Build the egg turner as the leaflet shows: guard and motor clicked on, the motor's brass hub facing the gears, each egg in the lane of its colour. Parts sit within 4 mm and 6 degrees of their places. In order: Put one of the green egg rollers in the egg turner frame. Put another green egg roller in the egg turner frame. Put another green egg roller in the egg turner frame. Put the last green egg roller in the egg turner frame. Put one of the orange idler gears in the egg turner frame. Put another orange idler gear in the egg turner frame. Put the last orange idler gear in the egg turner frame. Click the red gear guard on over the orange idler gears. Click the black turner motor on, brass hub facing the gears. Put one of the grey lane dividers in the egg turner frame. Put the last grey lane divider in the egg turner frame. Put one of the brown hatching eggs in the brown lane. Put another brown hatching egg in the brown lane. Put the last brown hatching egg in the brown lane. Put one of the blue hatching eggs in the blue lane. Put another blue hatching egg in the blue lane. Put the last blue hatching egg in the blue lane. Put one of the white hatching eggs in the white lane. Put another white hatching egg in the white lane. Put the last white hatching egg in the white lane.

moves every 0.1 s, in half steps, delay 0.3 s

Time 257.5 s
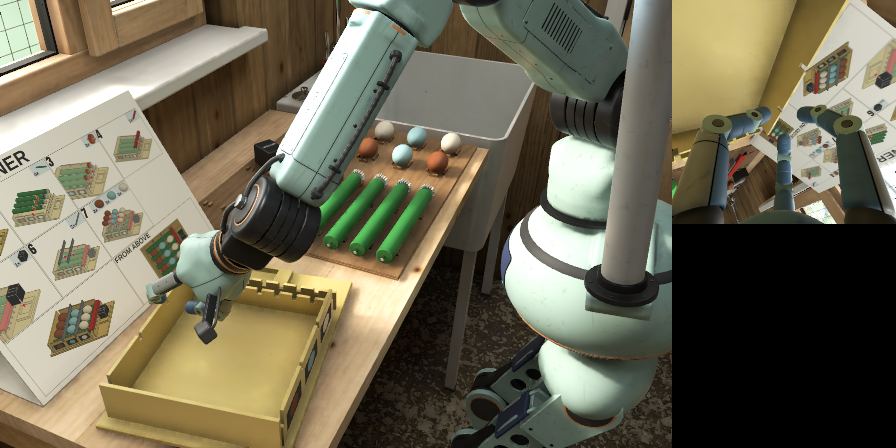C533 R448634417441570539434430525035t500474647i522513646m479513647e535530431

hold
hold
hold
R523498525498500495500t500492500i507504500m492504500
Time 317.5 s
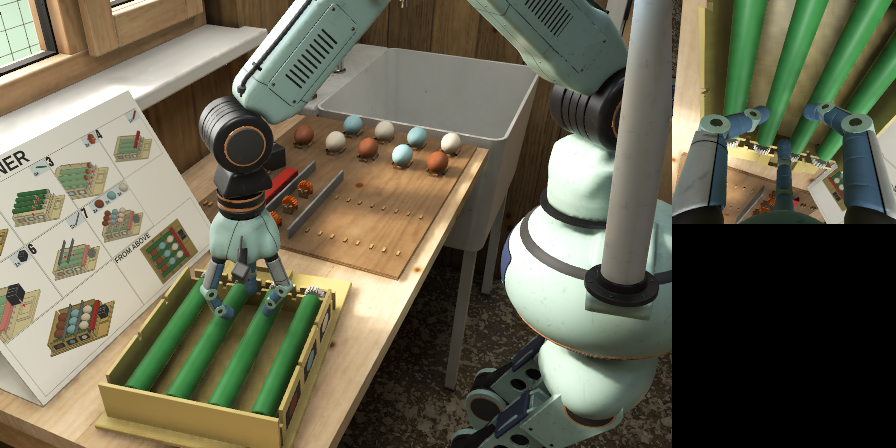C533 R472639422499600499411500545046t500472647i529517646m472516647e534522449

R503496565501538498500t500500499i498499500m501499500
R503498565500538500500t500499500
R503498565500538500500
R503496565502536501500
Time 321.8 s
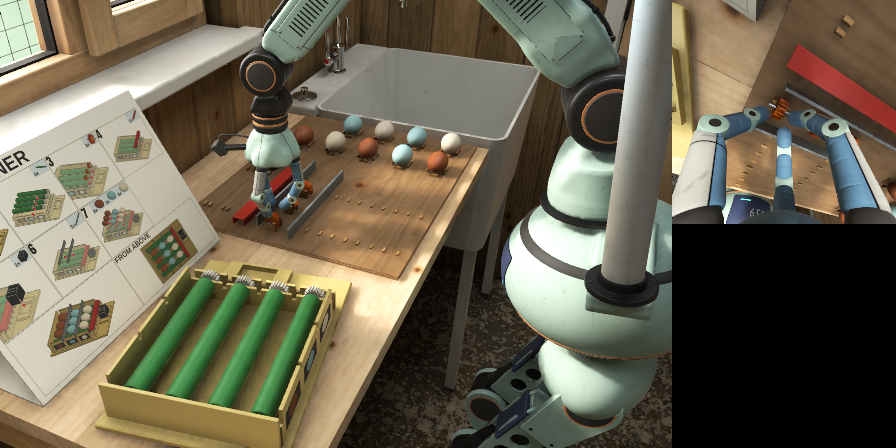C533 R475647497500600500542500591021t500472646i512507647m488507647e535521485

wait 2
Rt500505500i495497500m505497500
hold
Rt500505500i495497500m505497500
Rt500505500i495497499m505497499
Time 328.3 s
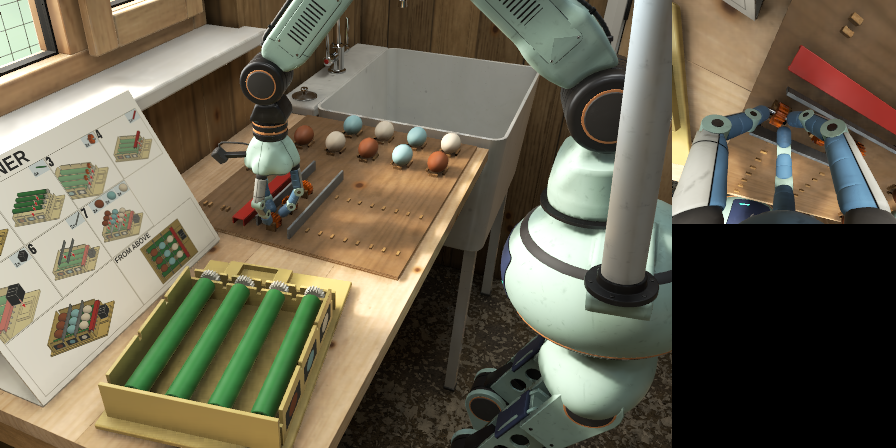C533 R474649497500600500542500591018t500473648i511506647m489506647e533523485

Ri497498499m503498498
Rt500504500i497498499
Rt500505499m502499499
Rt500505499
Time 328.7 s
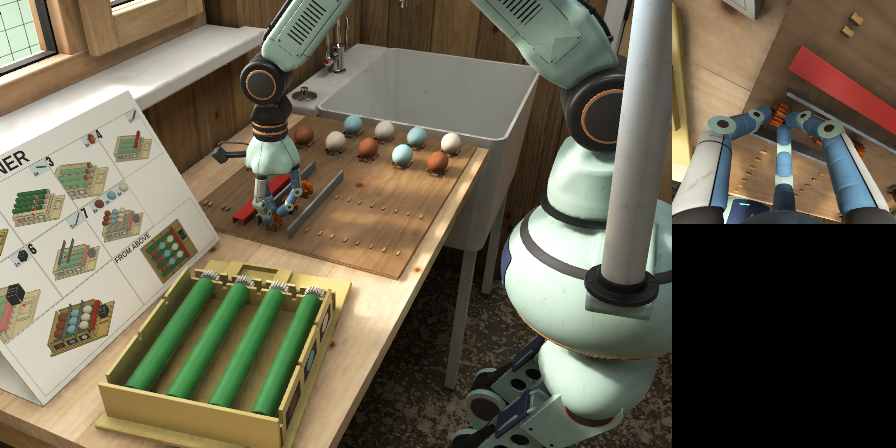C533 R474649497500600500542500591013t500476649i508505647m492505647e533523485

Rt500505499
Rt500506499i497498498
Rt500506498i496497497m503498498
Rt500507497
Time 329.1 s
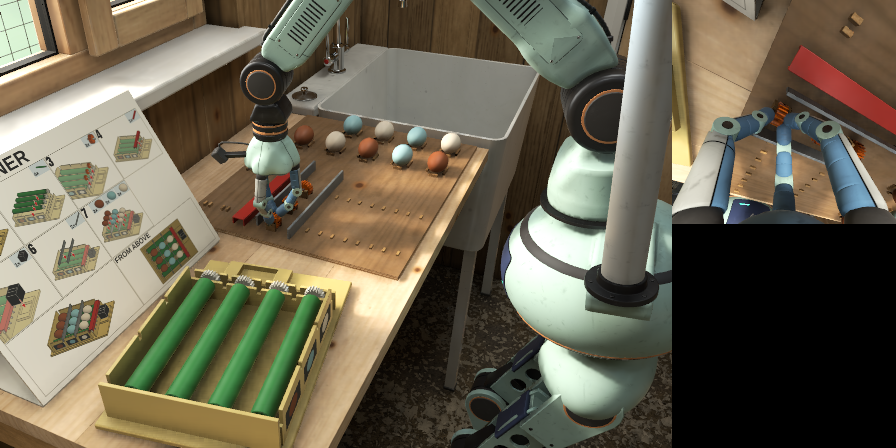C533 R474649497500600500542500591009t500479649i507504647m493504646e533523485

R500498500t500508497i496496498m503497499
R500492500t500508497m502496499
R500486500i497496498
R502478501
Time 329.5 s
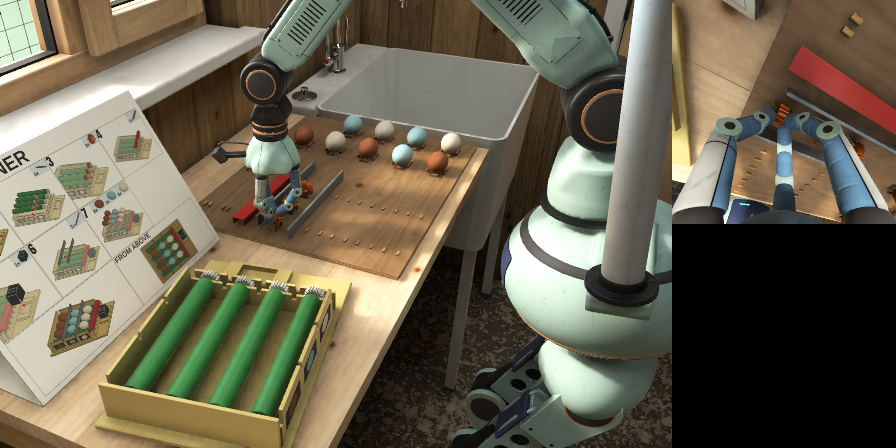C533 R474649497500600500542500591008t500481649i507505646m493505646e533523485

R502472501
R500478500
hold
hold
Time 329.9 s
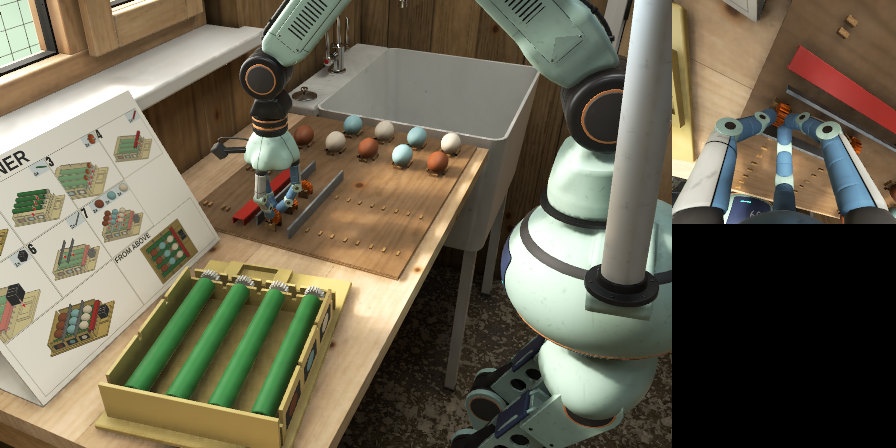C533 R474646497500600500542500591008t500482648i507505647m493505647e534521485

hold
R492496474500498500500
R485490446502494501500
R478486424502492501500
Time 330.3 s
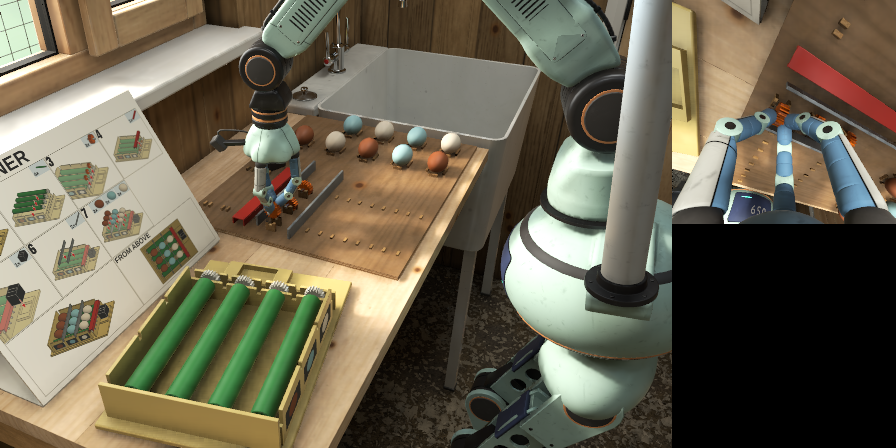C533 R474643497500600500542500591008t500482648i507505647m493505647e536520484

R476484413500490500500
R473484408500490500500
R475484408500490500500
R473482408500490500500
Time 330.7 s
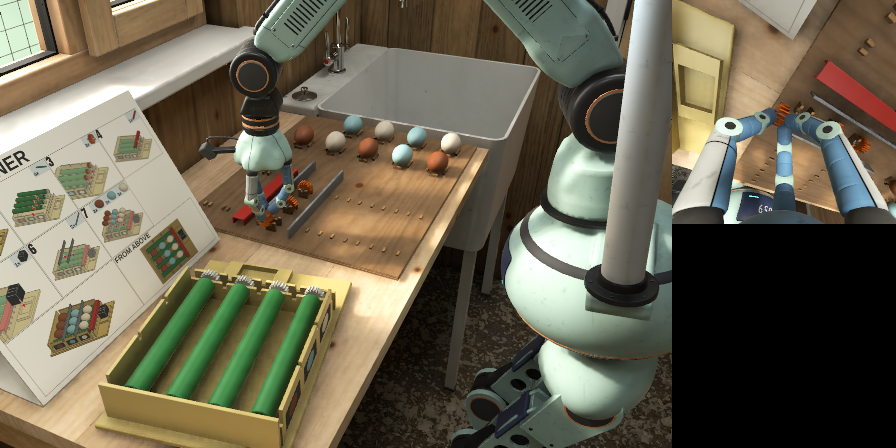C533 R471641485500600501537499593008t500482648i507505647m493505647e535520479

R475484408500488500500
R475486408500488500500
R477492415498490499500
R481504434498492499500
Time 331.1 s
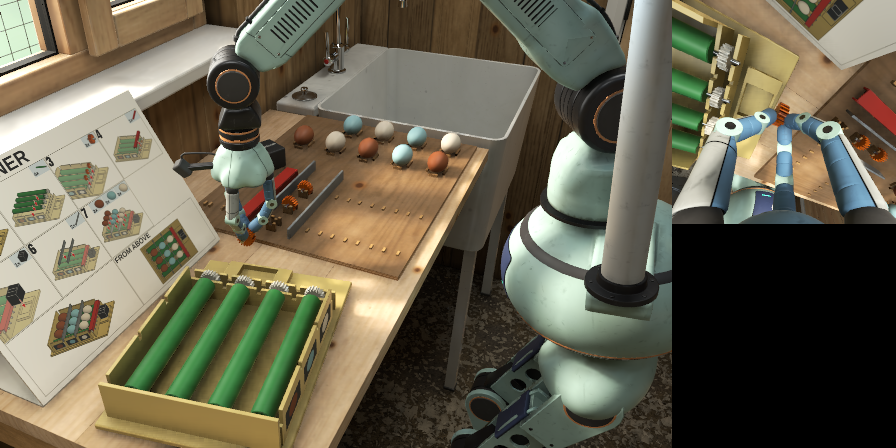C533 R465637464500600502530498595008t500482648i507505647m493505647e534520470

R488514457
R495512479
R498506493
hold
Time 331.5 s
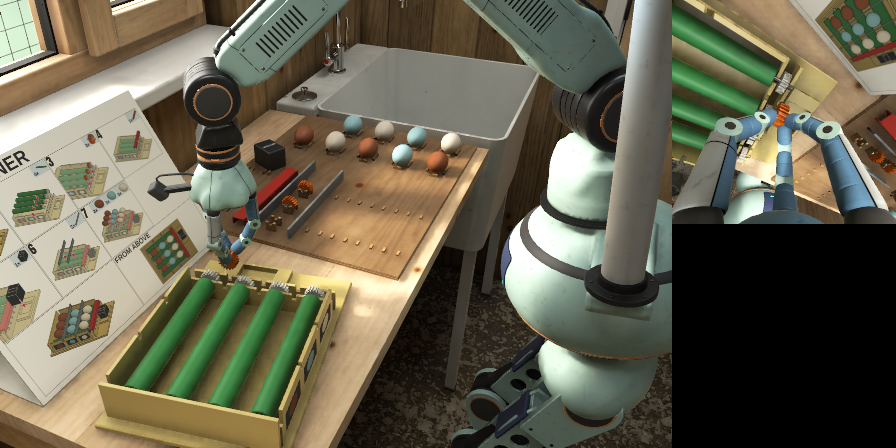C533 R461637448500600502523498597008t500482648i507505647m493505647e531524462

R500500500
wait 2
R500504500
R499510502
R499514502
R500514500
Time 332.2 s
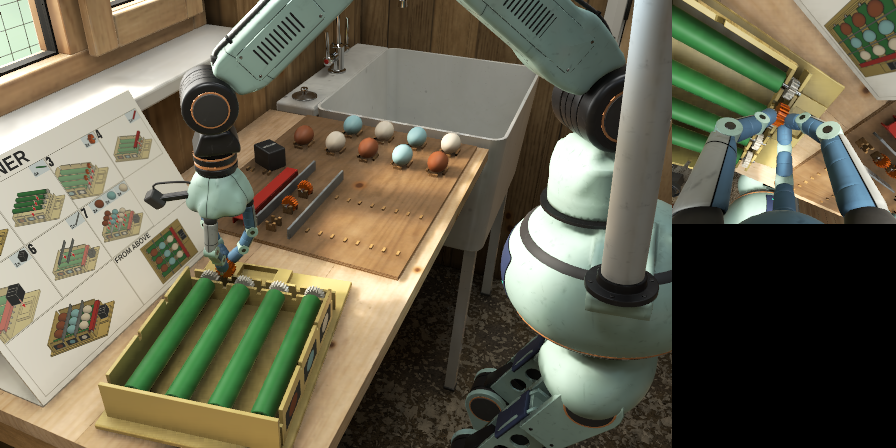C533 R460638446500600501523499597008t500482648i507505647m493505647e530525460

R500514500
R500514500
R500514500
R500514500
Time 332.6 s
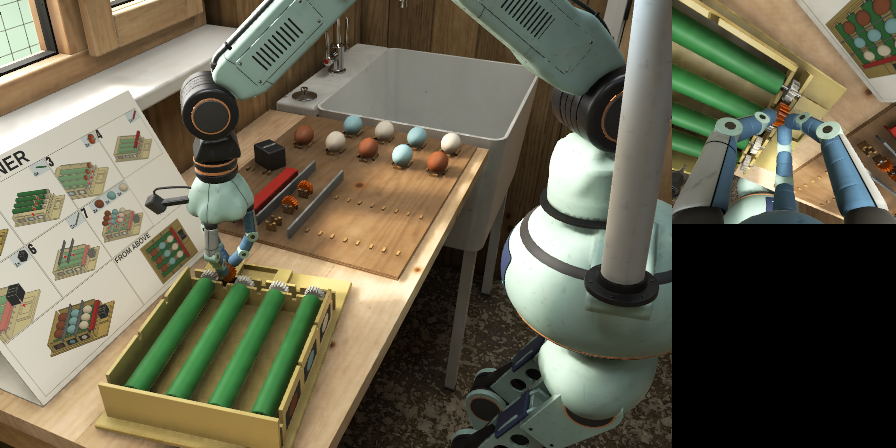C533 R460641447500600501523499597008t500482648i507505647m493505647e529526460

R500508500502500501500
hold
R500500500
hold
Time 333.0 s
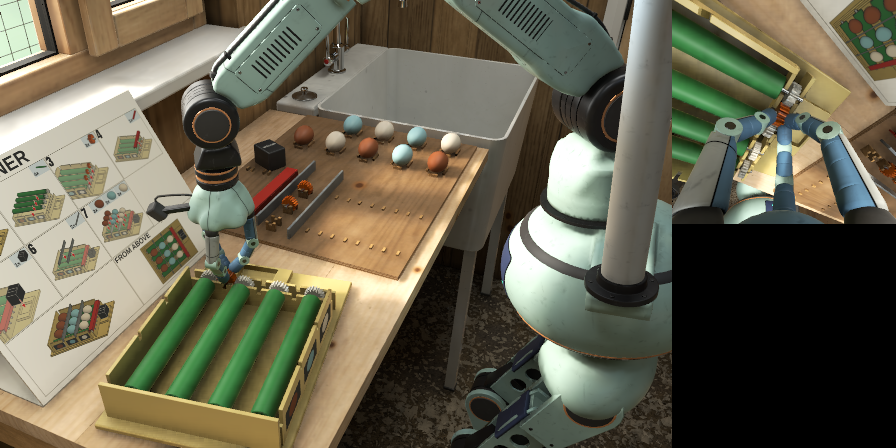C533 R460644447500600501523499597008t500482648i507505647m493505647e528528460

Rt500498499i502501500m498501500
hold
Rt500498499i502501500
Rt500497500i502501500m498501500
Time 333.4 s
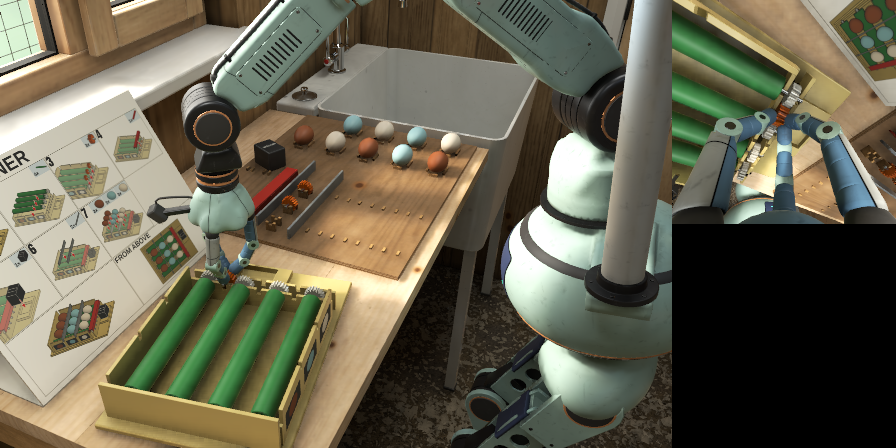C533 R460644447500600502523498597008t500482648i507505647m493505647e528528460

Rt500497500i502501500m498501500
Rt500497499i502500500m498501500
Rt500497499i502500500
Rt500497499m499500500
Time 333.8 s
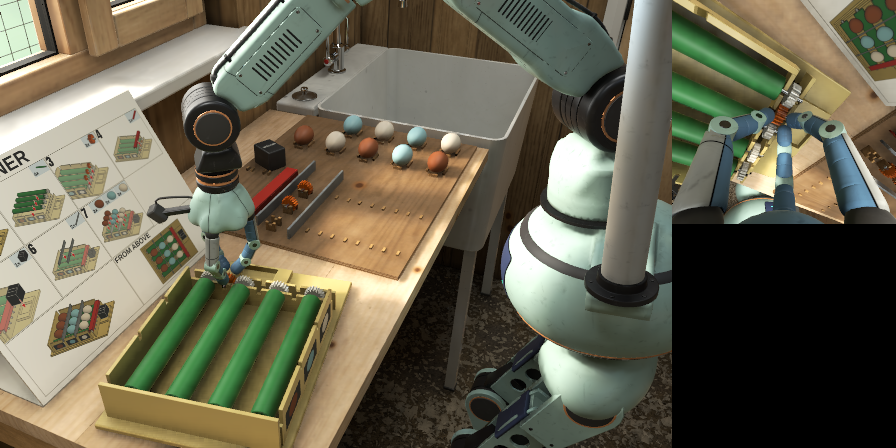C533 R460644447500600502523498597014t500477648i510507646m490506646e528528460

Rt500496500m499500500
hold
hold
hold
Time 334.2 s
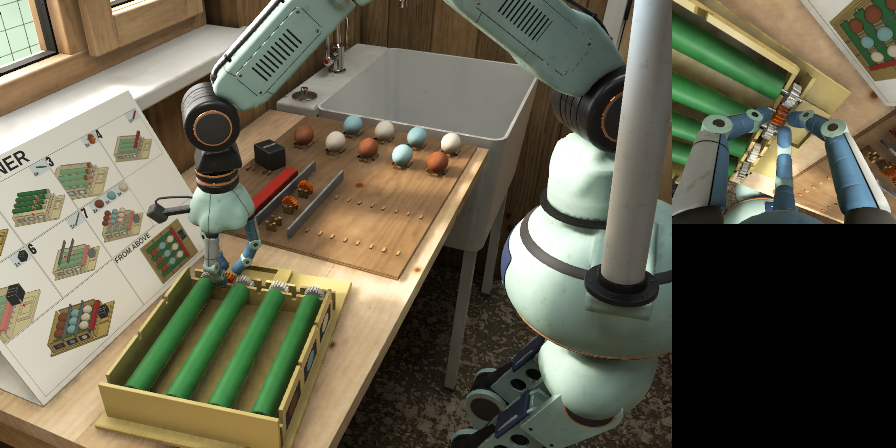C533 R460644447500600502523498597018t500474647i511507646m489507647e528528460

R504486512
R511472529498502499500
R520474558498506499500
R526486583500508500500
R529492593500508500500
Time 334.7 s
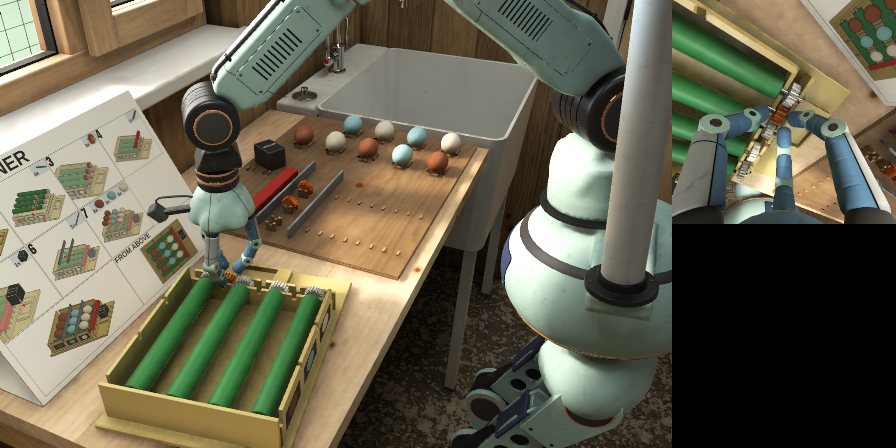C533 R461643447500600502523498597020t500472647i511507646m489507647e528527460

R530494595500508500500
R529494593500508500500
R530492595500508500500
R529492593500506500500
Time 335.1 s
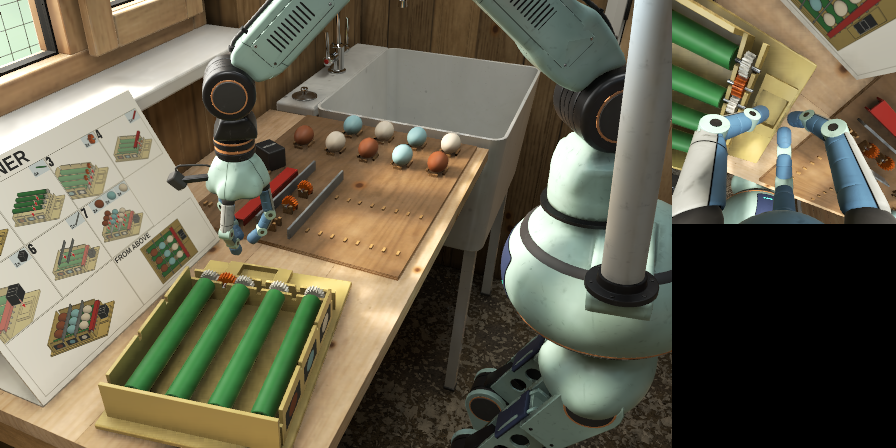C533 R466639463500600501528499596020t500472647i511507646m489507647e533521469

R529494593500508500500
R530498595500508500500
R530502594503508499500
R527508586503508499500
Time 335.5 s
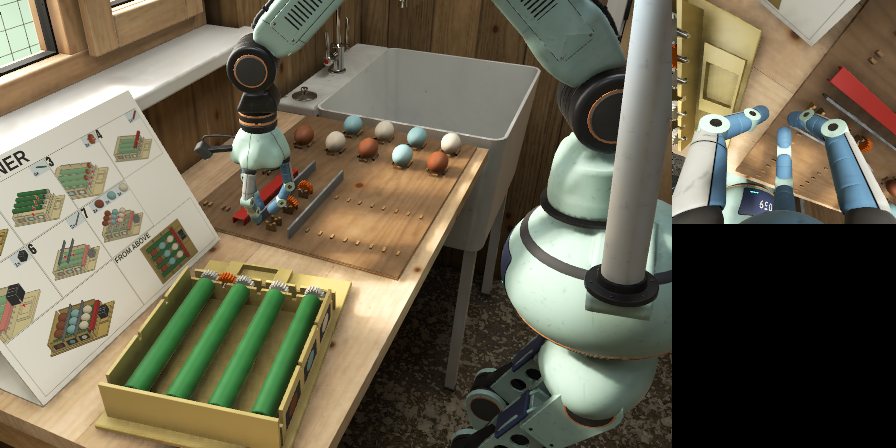C533 R472638483499600500533500594020t500472647i511507646m489507647e537517478

R523514574500506500500
R517522553500504500500
R511528534
R505520517
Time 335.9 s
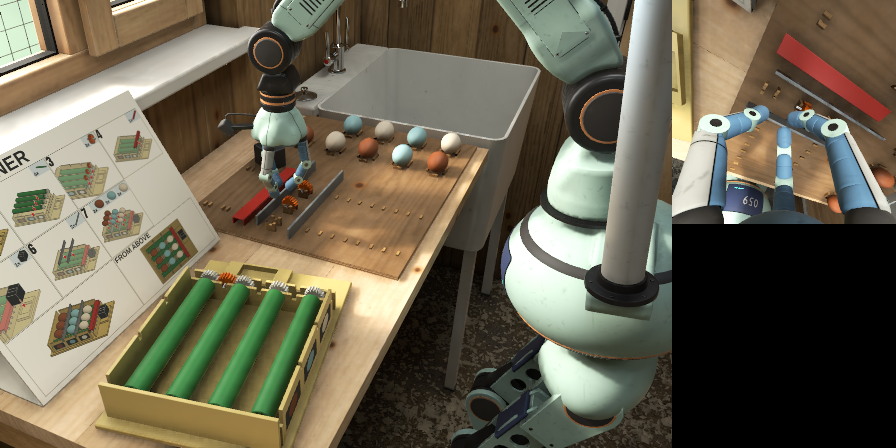C533 R478638503500600501539500592020t500472647i511507646m489507647e540516487

R502508507
hold
R500500500500502500500
hold
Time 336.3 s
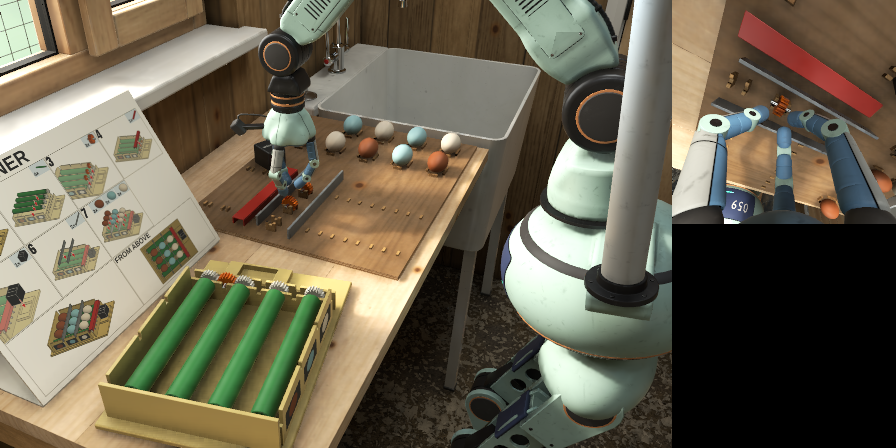C533 R481643512500600500541500591020t500472647i511507646m489507647e539519491

hold
R500514500
R503526499500502500500
R502528501
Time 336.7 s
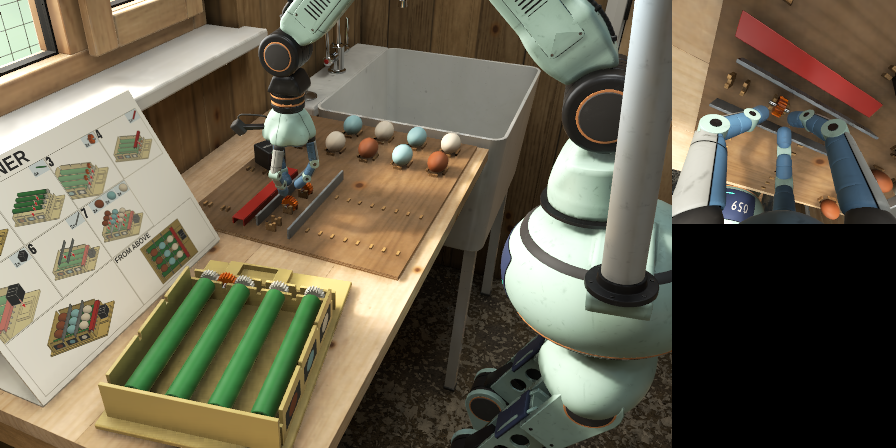C533 R481643512500600500542500591020t500472647i511507646m489507647e539519491

R500522500
hold
R500504500
R500500500
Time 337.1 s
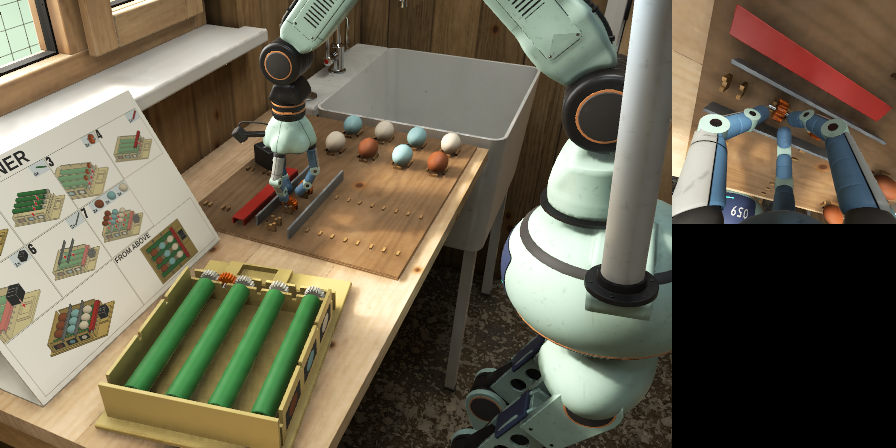C533 R481647512500600500542500591020t500472647i511507646m489507647e537521492

hold
Rt500502501i498499500m502499500
hold
Rt500502501
Rt500502501i498498500m502498500
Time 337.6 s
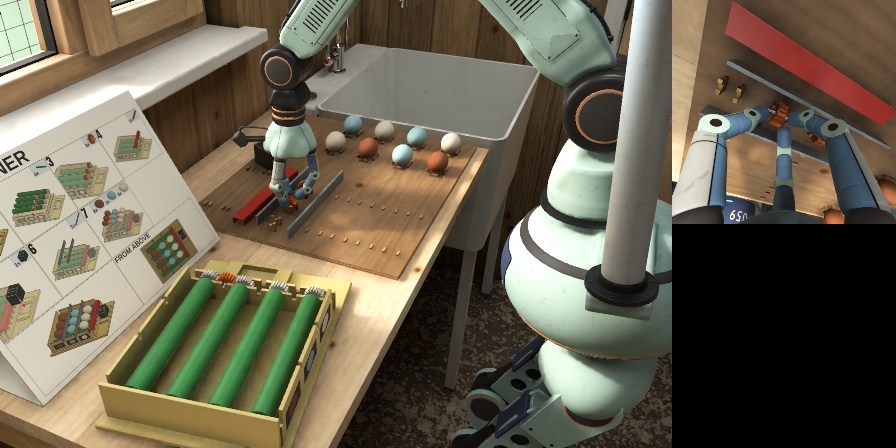C533 R481649512500600500542500591020t500472647i511507646m489507647e537522492

Rt500502501i498498500m502498500
Rt500503500i497498499m503498499
Rt500503501i497498499m504498499
Rt500504500i497499499m503499499
Rt500504499
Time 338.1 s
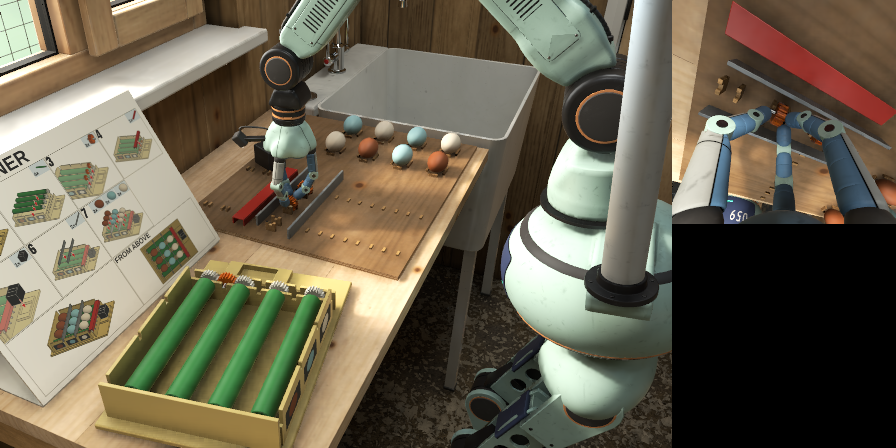C533 R481649512500600500542500591014t500475649i509505647m491505647e537521492

Rt500506499
Rt500506499
hold
Rt500507498i498498499
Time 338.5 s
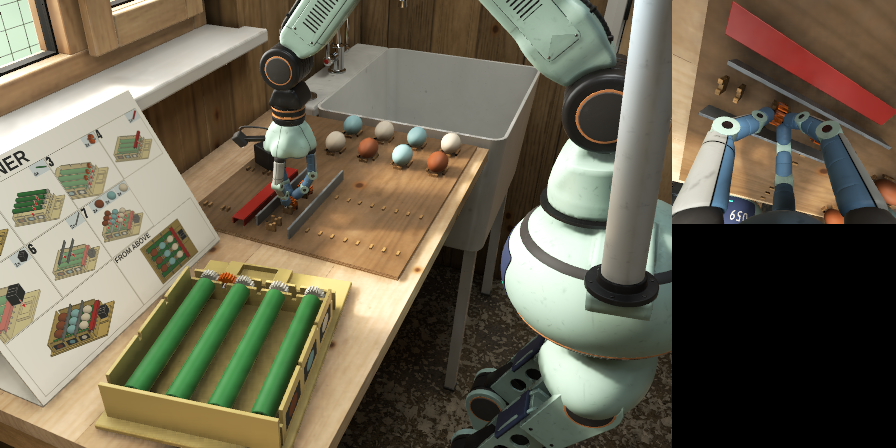C533 R481649512500600500542500591009t500479649i507504646m493504646e537521492

Rt500508497i496497498m503497498
Rt500508496i496496497m503496497
Rt500508496m503495497
Rt500508496i498497498
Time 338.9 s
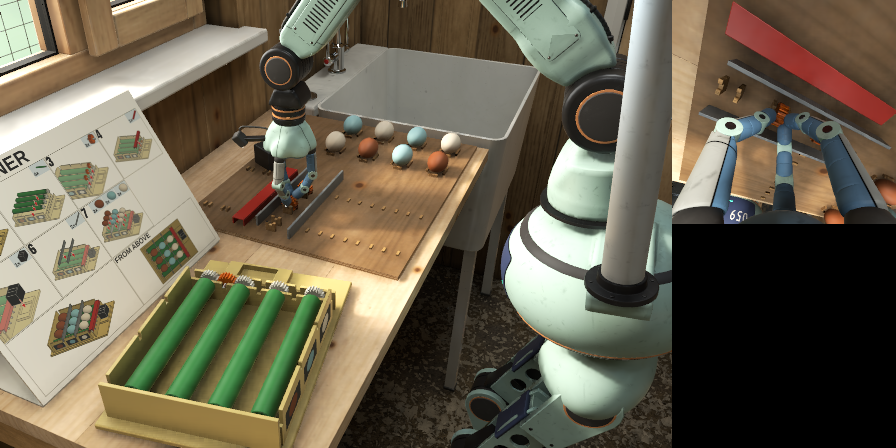C533 R481649512500600500542500591008t500481649i507505646m493505646e537521492

R500500500m503496498
R500492500
R500484500
R500474500
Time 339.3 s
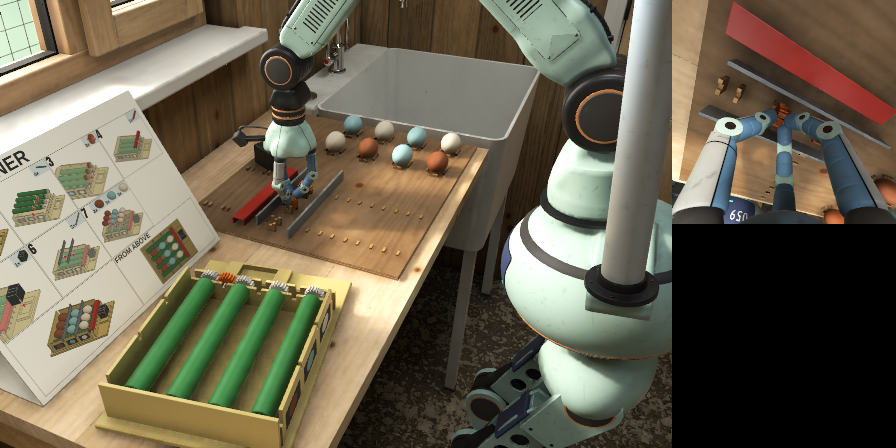C533 R481649512500600500542500591007t500483648i507505646m493505646e537521492

R500470500
R500480500
R500492500
hold
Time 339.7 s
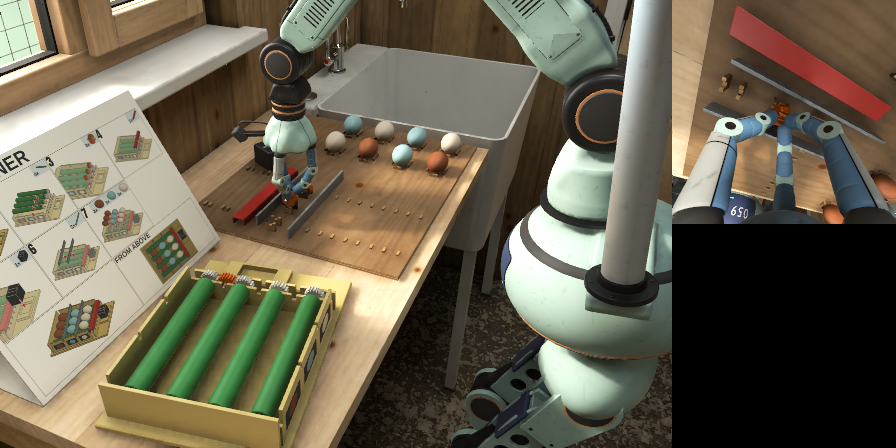C533 R481645512500600500542500591006t500484647i507505646m493505646e538520492

hold
R496490469505498498500
R493478436510496497500
R490476407512492496500
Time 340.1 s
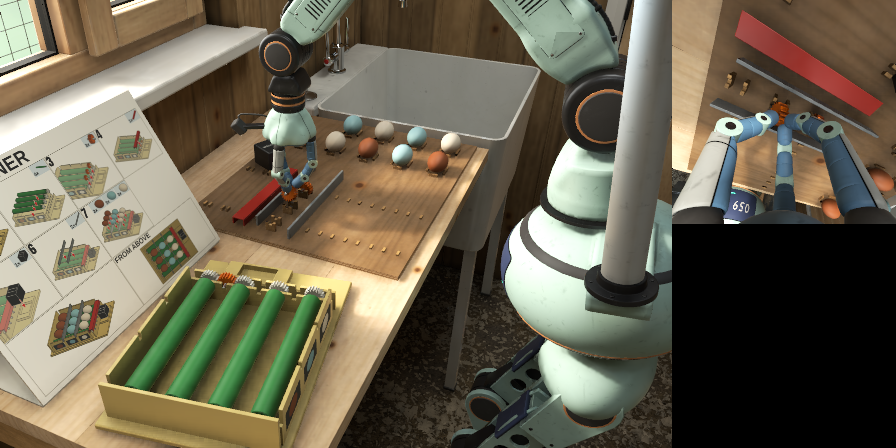C533 R481643512500600500542500591006t500484647i507505646m493505646e539518491

R489484399513492494500
R487488393515492495500
R488488392515492495500
R488490390515492495500
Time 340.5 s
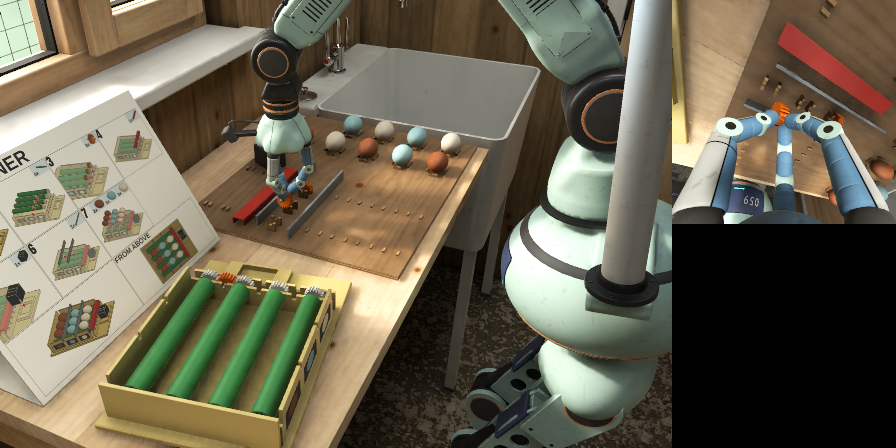C533 R480639497502600508539492592006t500484647i507505646m493505646e540516484

R488492390515492495500
R488494392513492494500
R487494393512492496500
R488498396512492496500
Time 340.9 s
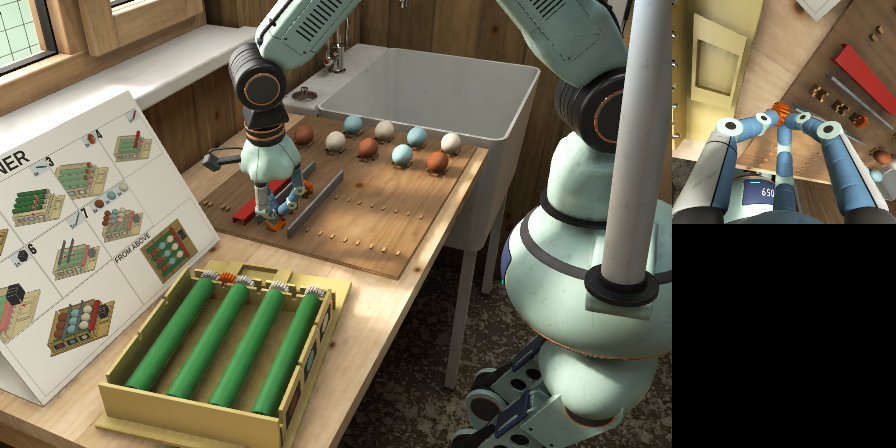C533 R477636474505598520533480592006t500484647i507505646m493505646e538516470

R490502403512494496500
R491510423510494497500
R493514447507496498500
R497510471
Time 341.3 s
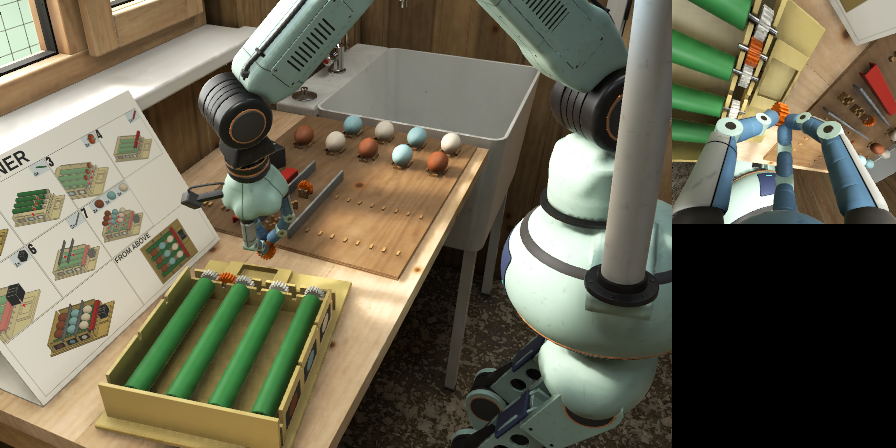C533 R474635451507595530526469591006t500484647i507505646m493505646e535520456

R500506489501500498500
hold
hold
hold
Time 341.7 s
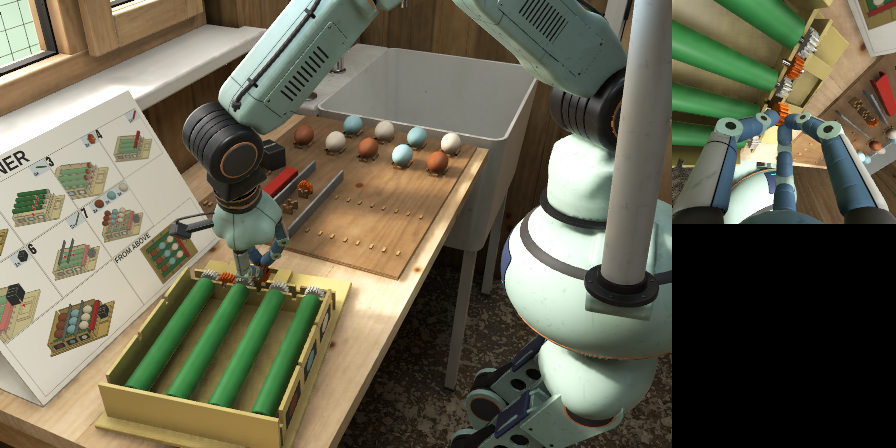C533 R473638441508594534524465590006t500484647i507505646m493505646e532526448

R499504502
R501510503
R502512501
R500514500
R500516500
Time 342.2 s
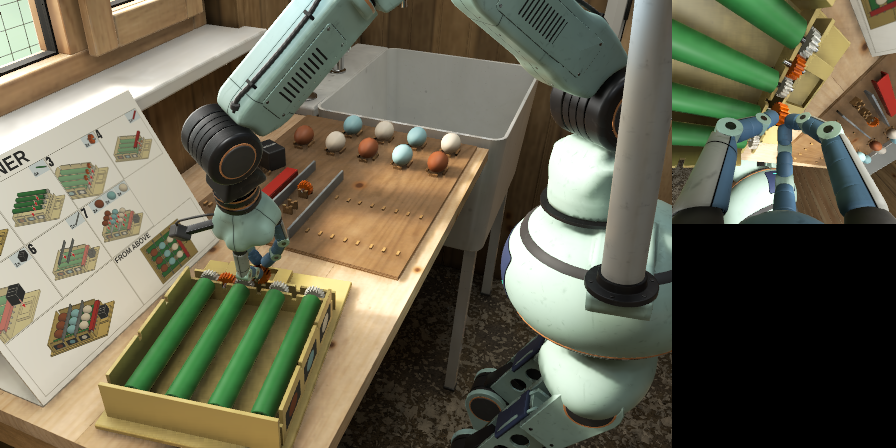C533 R473638441508594534524465590006t500484647i507505646m493505646e531526448

R500516500
R500514500
R500512500
R500508500
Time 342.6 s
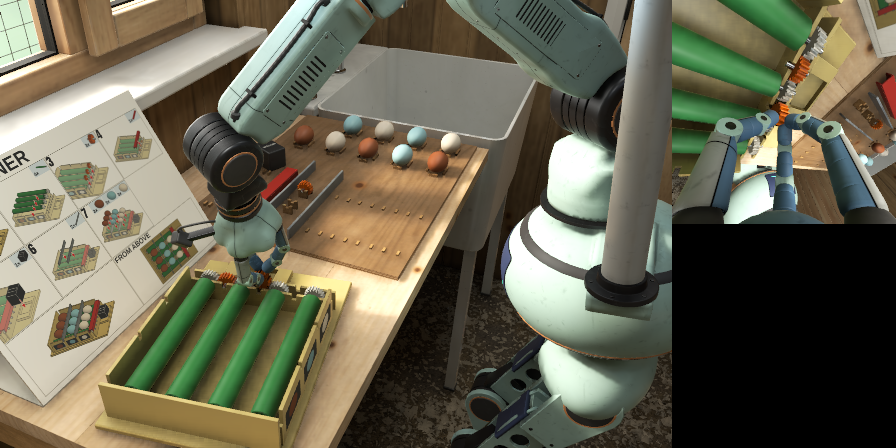C533 R474641442508594534524465590006t500484647i507505646m493505646e530528447

hold
hold
hold
hold
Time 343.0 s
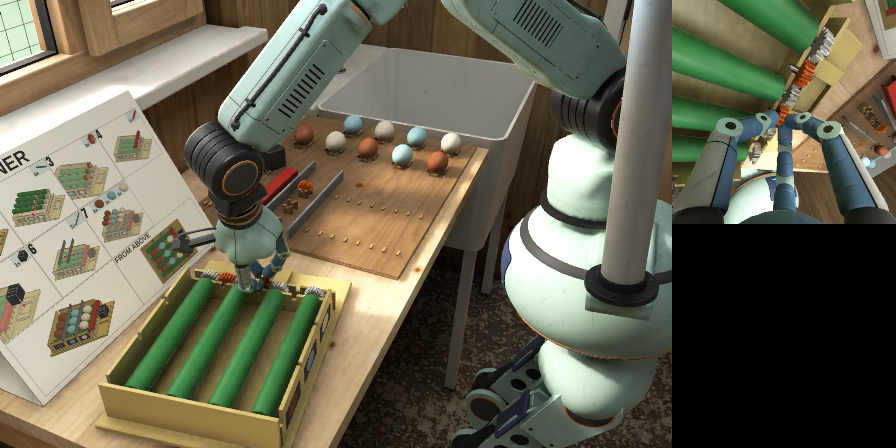C533 R473644442508594534524465590006t500484647i507505646m493505646e529529447

hold
hold
Rt500497499i502501500m498501500
hold
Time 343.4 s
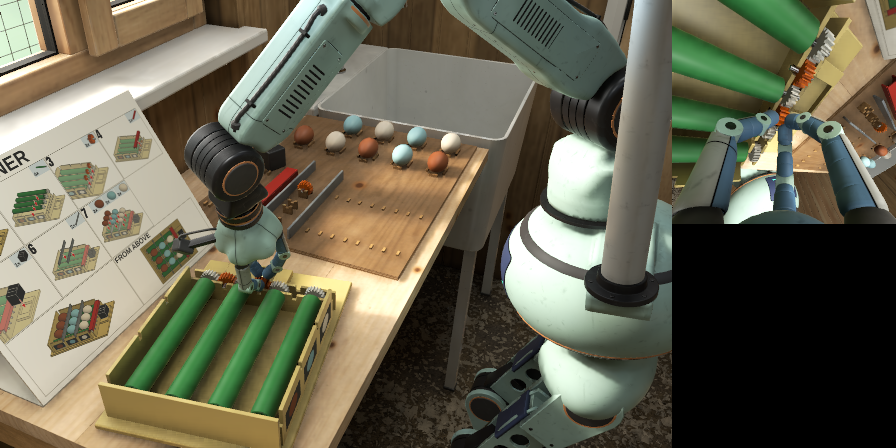C533 R474644442508594534524465590006t500485647i507505646m493505646e529529447

hold
Rt500497500i502501500m498501500
Rt500496500i502501500m498501500
Rt500495501
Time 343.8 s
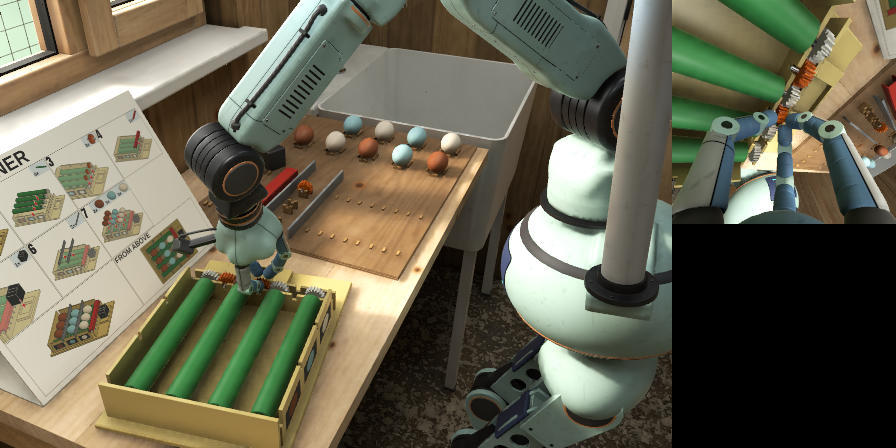C533 R474644442508594534524465590009t500482646i508506646m492506646e529529447

Rt500495501m498500500
Ri501500500
hold
hold
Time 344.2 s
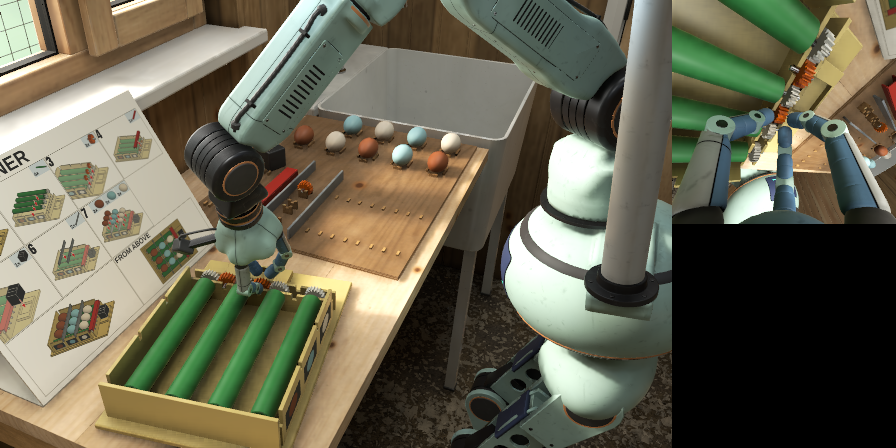C533 R474644442508594534524465590015t500478646i510507646m490507646e529529447

R502480511499500502500
R505462529497500503500
R511466563492504504500
R515480595488506504500
R517490608483506505500
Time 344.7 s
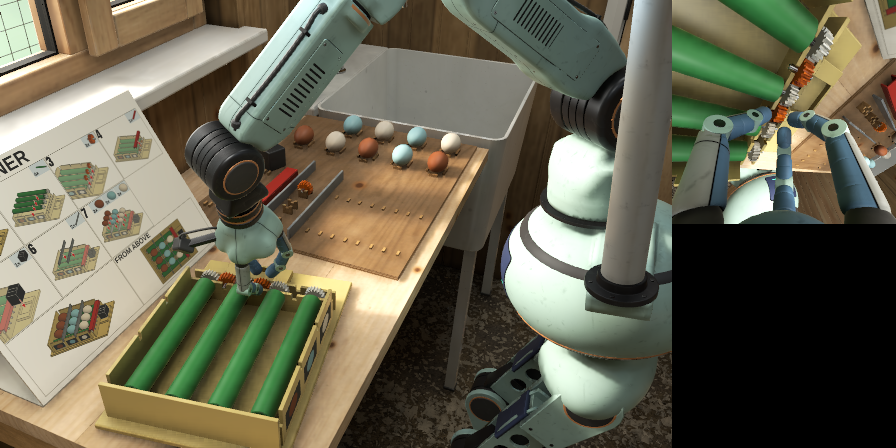C533 R474642442508594534524465591018t500475647i511507646m489507646e530528448

R519494609483506505500
R519496607486506504500
R519496609486506504500
R517496608485506505500
